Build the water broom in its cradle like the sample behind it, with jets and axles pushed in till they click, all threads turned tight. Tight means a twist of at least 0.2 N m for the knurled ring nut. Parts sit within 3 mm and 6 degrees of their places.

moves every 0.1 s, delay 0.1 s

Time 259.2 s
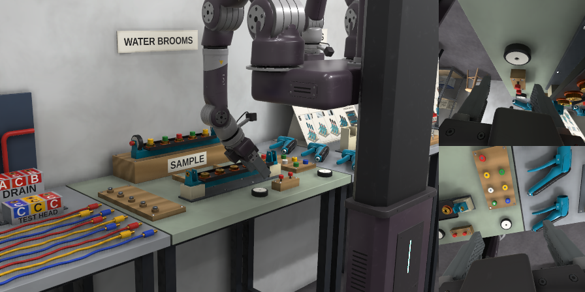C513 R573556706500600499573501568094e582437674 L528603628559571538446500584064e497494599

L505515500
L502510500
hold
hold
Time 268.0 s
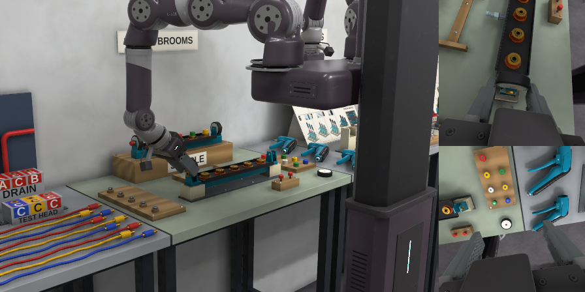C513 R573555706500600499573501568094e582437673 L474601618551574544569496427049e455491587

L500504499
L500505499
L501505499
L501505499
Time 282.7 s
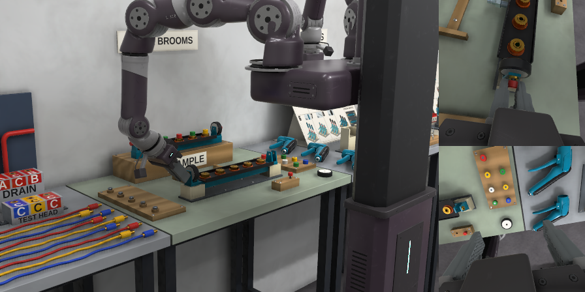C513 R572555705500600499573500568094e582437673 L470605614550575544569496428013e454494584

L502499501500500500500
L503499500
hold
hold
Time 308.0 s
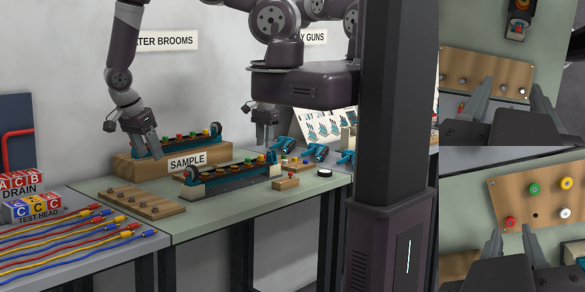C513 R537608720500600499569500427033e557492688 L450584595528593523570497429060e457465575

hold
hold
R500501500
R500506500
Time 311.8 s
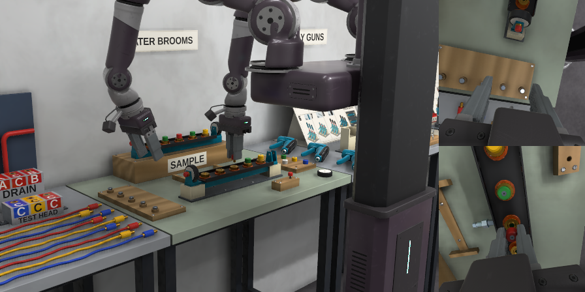C513 R509600647500600500568500427018e527475642 L449584595528593523570497429060e457465575

hold
hold
R501500500
R501502500
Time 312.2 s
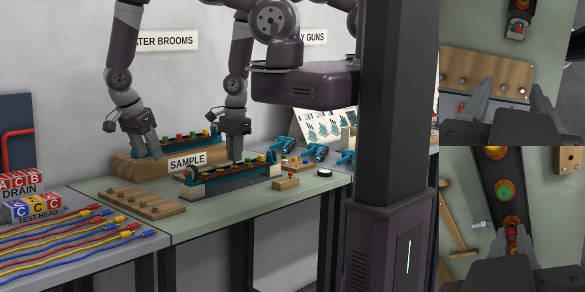C513 R509600647500600500569500427018e527476642 L450584595528593523570497429060e457465575

R502504501
R502504501
R502504500
R501505500
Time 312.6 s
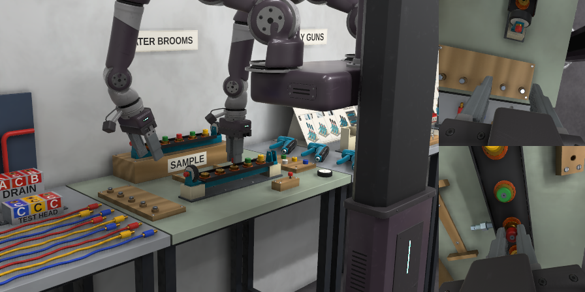C513 R509602648500600500569500427018e527477642 L450584595528593523570497429060e457465575

R501505500
R501505500
R501504500
R502504500
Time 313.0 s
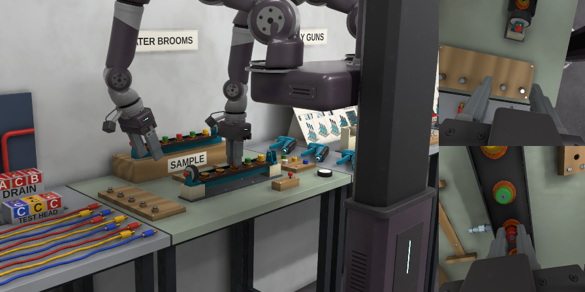C513 R509604648500600500569500427018e527479642 L450584595528593523570497429060e457465575

R502507500
R502509500
R502511500
R501500501
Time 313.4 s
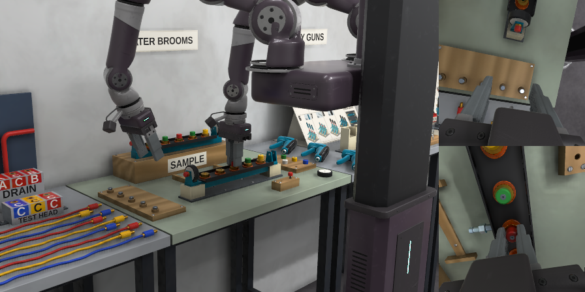C513 R509604647500600500569500427018e526480642 L450584595528593523570497429060e457466575

R501499500
hold
hold
hold
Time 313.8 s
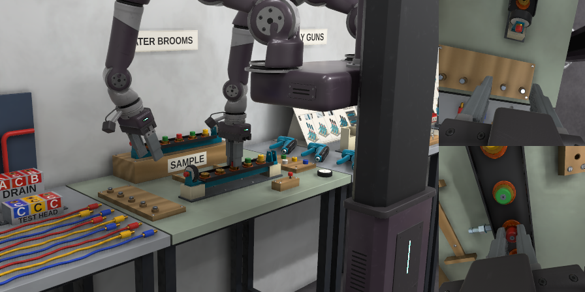C513 R509604647500600500569500427018e527480642 L450584595528593523570497428060e457465575

hold
R502498500
hold
hold
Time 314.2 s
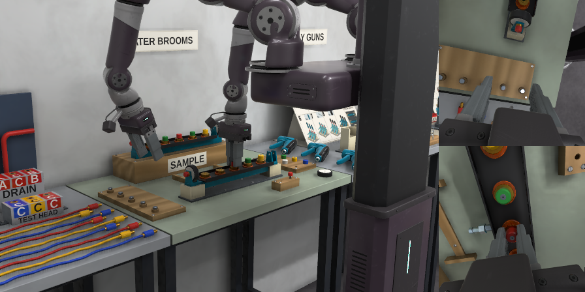C513 R509604647500600500569500427018e527479642 L449584595528593523570497429060e457465575

hold
hold
R502499500
hold
hold
hold
R501499500
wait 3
R501499500500500500512
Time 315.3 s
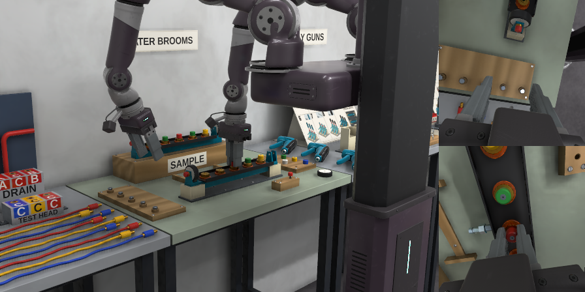C513 R509604647500600500569500427018e527480642 L450584595528593523570497429060e457465575

hold
hold
hold
R502497500
R502489500
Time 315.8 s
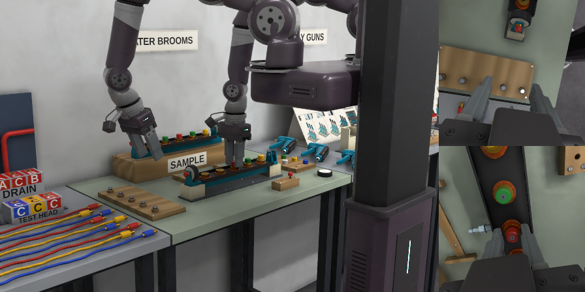C513 R509604647500600500569500427030e527479642 L450584595528593523570497429060e457465575

R504480503
R511476514500500500503
R519478527
R526487539
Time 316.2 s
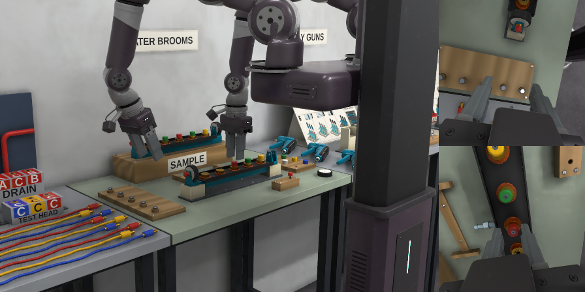C513 R512596651500600500569500427033e531471646 L450584595528593523570497428060e457465575

R530497546
R532502549
R532502549
R532502549
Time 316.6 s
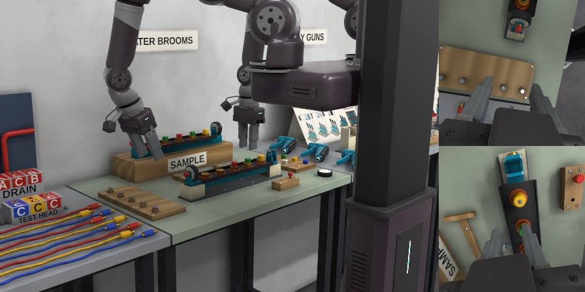C513 R523595670500600499569500427033e540470662 L450584595528593523570497429060e457466575

R532502549
R533502549
R533502548
R533502548
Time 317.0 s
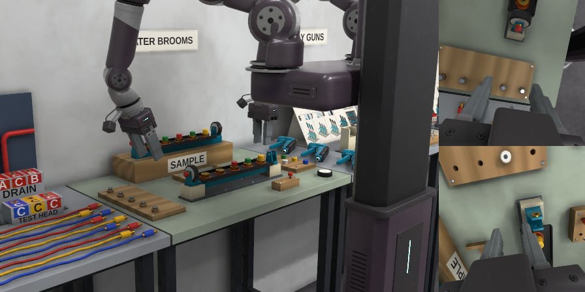C513 R536596690500600499569500427033e552472676 L450584595528593523570497429060e457466575

R533502549501500499500
R532503549
R531506546
R525515537
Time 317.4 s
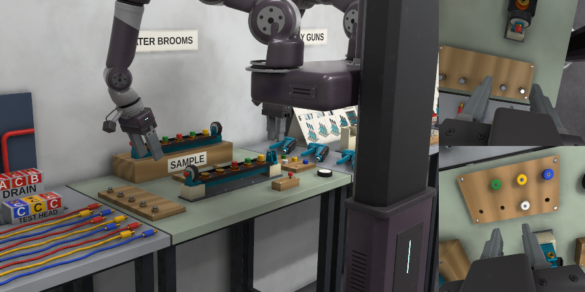C513 R549597710500600499569499427033e564477686 L450584595528593523570497429060e457465575

R518523526
R510524514
R504520506
R502511501
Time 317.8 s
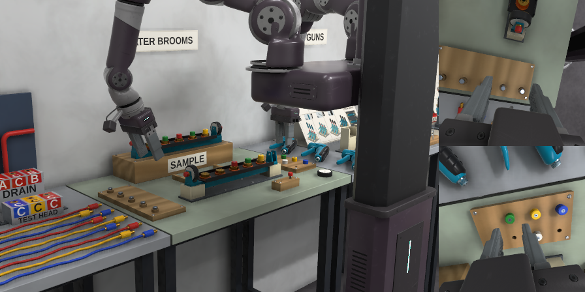C513 R555606719500600499569499427033e567487691 L450584595528593523570497429060e457465575

R501503499
R501499499501500500500
hold
hold
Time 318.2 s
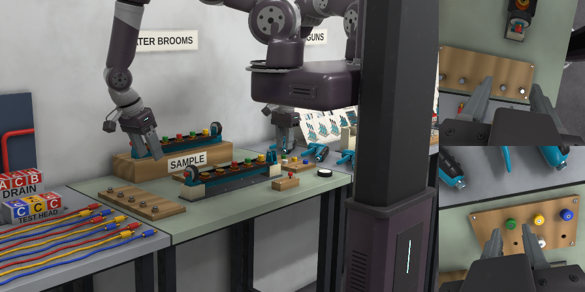C513 R555608719500600500569500427033e567488691 L450584595528593523570497429060e457465575

R500506500
R500511500
R500515500
R500515501
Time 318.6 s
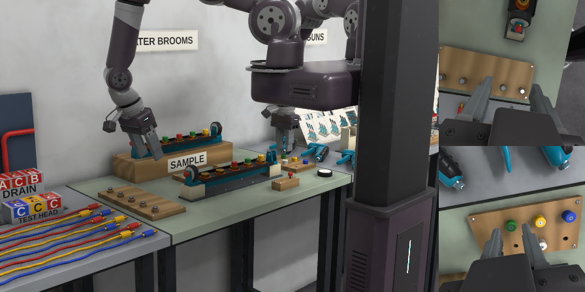C513 R555611720500600500569500427033e567492691 L450584595528593523570497429060e457465575

R500514499
R501511499
hold
R501501500
